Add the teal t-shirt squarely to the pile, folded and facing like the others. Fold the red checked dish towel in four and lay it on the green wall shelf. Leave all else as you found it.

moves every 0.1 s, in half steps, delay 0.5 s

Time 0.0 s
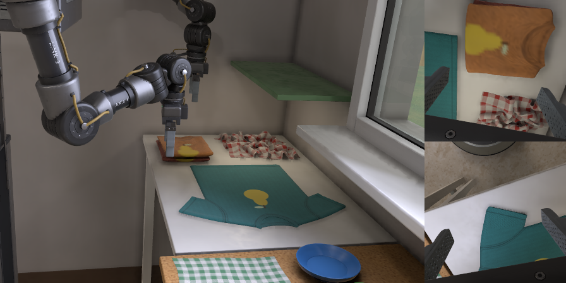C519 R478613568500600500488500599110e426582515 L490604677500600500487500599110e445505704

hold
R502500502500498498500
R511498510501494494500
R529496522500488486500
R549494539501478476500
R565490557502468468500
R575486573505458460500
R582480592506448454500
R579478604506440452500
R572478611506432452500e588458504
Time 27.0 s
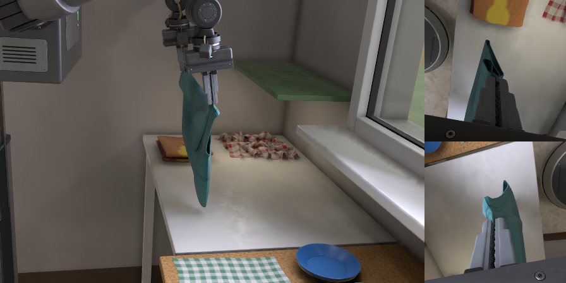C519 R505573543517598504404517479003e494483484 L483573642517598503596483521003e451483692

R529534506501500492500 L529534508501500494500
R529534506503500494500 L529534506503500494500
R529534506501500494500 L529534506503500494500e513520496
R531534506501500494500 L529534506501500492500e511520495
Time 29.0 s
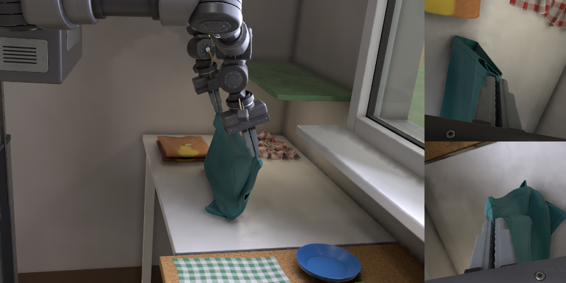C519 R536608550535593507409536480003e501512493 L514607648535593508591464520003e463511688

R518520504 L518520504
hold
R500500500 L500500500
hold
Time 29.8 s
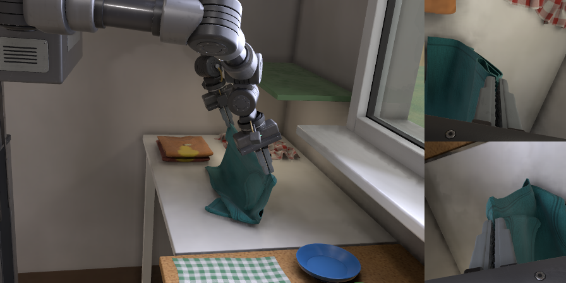C519 R546619552541591509411542480003e502522497 L524619651541591509589458520003e466519686

hold
hold
hold
hold
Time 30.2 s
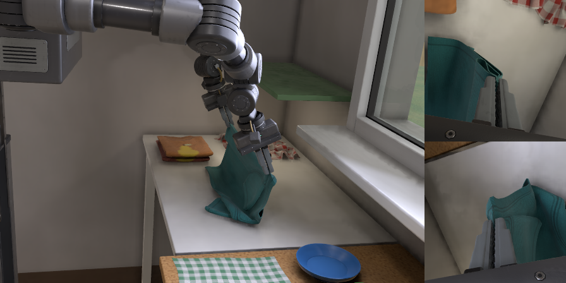C519 R546619552541591509411542480003e502522496 L524619651541591509589458520003e466519686

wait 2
R492500499e500496498 L492500499
R484502496e501494496 L484502496
R476506495e501498490 L476506495
R471510494500500498500e499506490 L473510494
R471516494e500512488 L471516494502500498500
R473524492501500496500e499514492 L471524492503500496500
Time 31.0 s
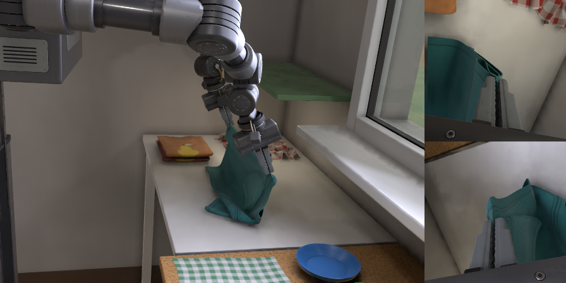C519 R546619552541591509411542480003e502521496 L524619651541591509589458520003e466519686

R473530492 L473528492501500494500
R473528492501500496500 L475528495
R473528494503500496500 L473528494501500496500
R473528494503500496500 L473528494501500496500
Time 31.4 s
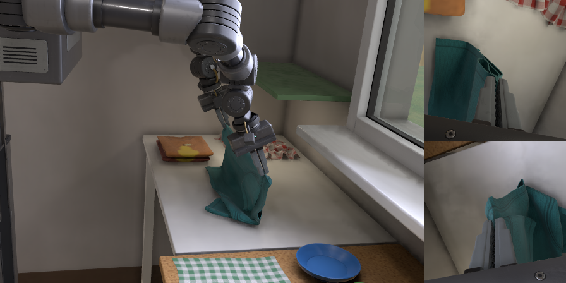C519 R541620551542590509412543481003e501522495 L519620650541591509589458520003e465520687

R473528492501500496500 L473528494501500494500
R473528494501500494500 L473526494e487534508
R473526494 L473526494503500496500e485542510
R473526494501500496500 L473528494501500496500
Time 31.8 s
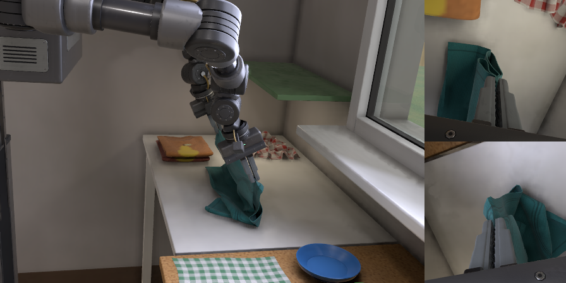C519 R536626550544590509413545481003e501526493 L514626648544590509587455520003e464525688

R473528494501500496500 L475528495501500494500
R473528494501500496500 L473528494501500494500
R473528492501500496500e490542483 L473528492
R473528492501500494500 L471528492501500496500
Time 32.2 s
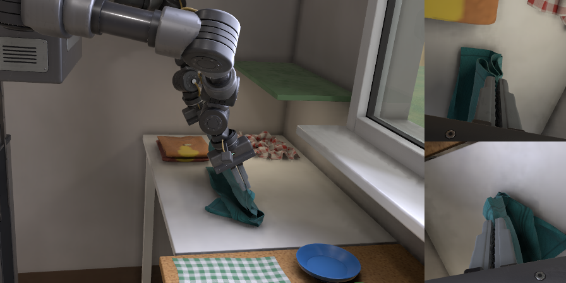C519 R531631549546588510414547481003e501530492 L509631647546588510586453519003e462529689

R473530492 L473526492501500494500
R473528494503500494500 L473528494e481536506
R473526494 L472528496501500496500e475540509
R473528494501500496500 L472528496501500496500e475538509
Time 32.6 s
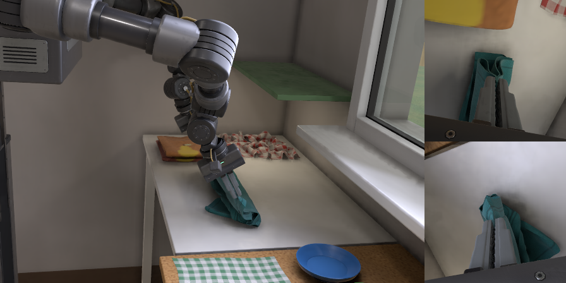C519 R525637548548587511415549481003e499537491 L503637646549587510585450519003e459538690

R473528494501500496500e487536488 L473526492501500494500
R473528494501500496500e483544479 L473526492501500494500
R473528492501500494500 L473528492e481530504
R475526493 L475524493501500496500e475534507
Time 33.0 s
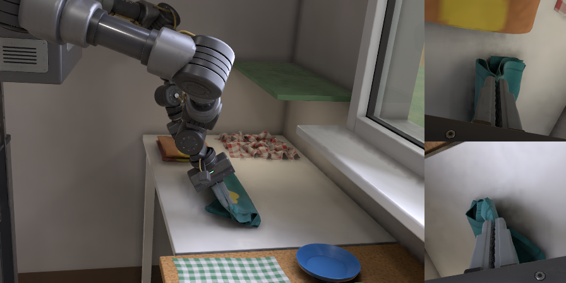C519 R519643546551585511417552482003e498544488 L497643645551585511583448519003e456544691

R482516496 L482516498e479526505
hold
L500500500
hold
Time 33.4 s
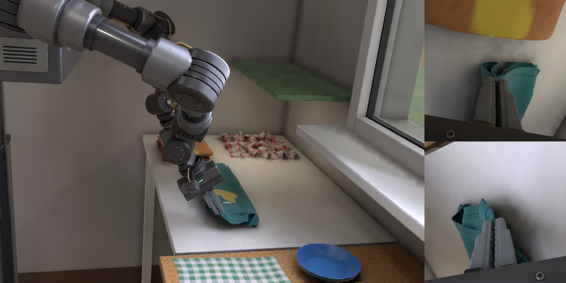C519 R515648545553584511418554482003e495549487 L493648644553584512582446519003e453549692

hold
R500500500
hold
hold
